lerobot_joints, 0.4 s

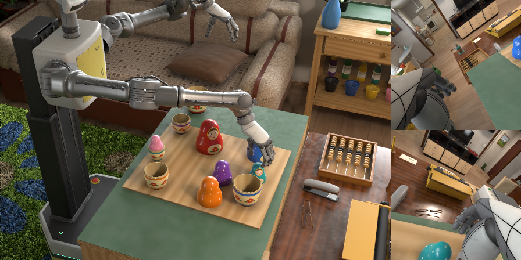R joints 95 31 -100 38 -98 61 -117, 868 -175 119, 0 0 -100, 87 -50 0, 60, tips 12 13 134, 25 89 135, 6 89 135, -11 90 131. L joints 53 72 -16 126 73 -101 54, 581 342 315, 0 0 -100, -100 0 0, 104, tips 9 10 133, 25 -112 135, 6 -113 135, -11 -113 131. Torso joints 692. Base. Camera 1040 -1551 1297, -23 76 -61, 96 29 -1
{"right_j1.pos": 95.1, "right_j2.pos": 30.9, "right_j3.pos": -99.5, "right_j4.pos": 37.6, "right_j5.pos": -97.6, "right_j6.pos": 61.5, "right_j7.pos": -117.0, "right_grip.pos": 58, "right_thumb_x.pos": 12.4, "right_thumb_y.pos": 12.8, "right_thumb_z.pos": 134.0, "right_index_x.pos": 24.6, "right_index_y.pos": 89.0, "right_index_z.pos": 135.5, "right_middle_x.pos": 6.1, "right_middle_y.pos": 89.1, "right_middle_z.pos": 135.2, "right_ring_x.pos": -11.0, "right_ring_y.pos": 90.4, "right_ring_z.pos": 131.1, "left_j1.pos": 52.6, "left_j2.pos": 72.2, "left_j3.pos": -15.7, "left_j4.pos": 126.3, "left_j5.pos": 72.9, "left_j6.pos": -101.2, "left_j7.pos": 54.1, "left_grip.pos": 100, "left_thumb_x.pos": 8.8, "left_thumb_y.pos": 9.9, "left_thumb_z.pos": 133.1, "left_index_x.pos": 24.9, "left_index_y.pos": -112.5, "left_index_z.pos": 134.8, "left_middle_x.pos": 6.5, "left_middle_y.pos": -112.6, "left_middle_z.pos": 135.3, "left_ring_x.pos": -11.4, "left_ring_y.pos": -113.3, "left_ring_z.pos": 131.3, "t1.pos": 692.0, "forward.pos": 0.0, "left.pos": 0.0, "turn_left.pos": 0.0}

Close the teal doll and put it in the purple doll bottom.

{"right_j1.pos": 94.5, "right_j2.pos": 30.3, "right_j3.pos": -99.6, "right_j4.pos": 37.0, "right_j5.pos": -97.8, "right_j6.pos": 60.9, "right_j7.pos": -116.8, "right_grip.pos": 58, "right_thumb_x.pos": 12.8, "right_thumb_y.pos": 12.2, "right_thumb_z.pos": 134.0, "right_index_x.pos": 24.6, "right_index_y.pos": 88.8, "right_index_z.pos": 135.5, "right_middle_x.pos": 6.2, "right_middle_y.pos": 88.9, "right_middle_z.pos": 135.2, "right_ring_x.pos": -11.1, "right_ring_y.pos": 90.4, "right_ring_z.pos": 131.1, "left_j1.pos": 52.7, "left_j2.pos": 72.1, "left_j3.pos": -15.7, "left_j4.pos": 126.3, "left_j5.pos": 72.8, "left_j6.pos": -101.2, "left_j7.pos": 54.1, "left_grip.pos": 100, "left_thumb_x.pos": 8.8, "left_thumb_y.pos": 9.9, "left_thumb_z.pos": 133.1, "left_index_x.pos": 24.9, "left_index_y.pos": -112.5, "left_index_z.pos": 134.8, "left_middle_x.pos": 6.5, "left_middle_y.pos": -112.6, "left_middle_z.pos": 135.3, "left_ring_x.pos": -11.4, "left_ring_y.pos": -113.3, "left_ring_z.pos": 131.3, "t1.pos": 691.9, "forward.pos": 0.0, "left.pos": 0.1, "turn_left.pos": 0.0}
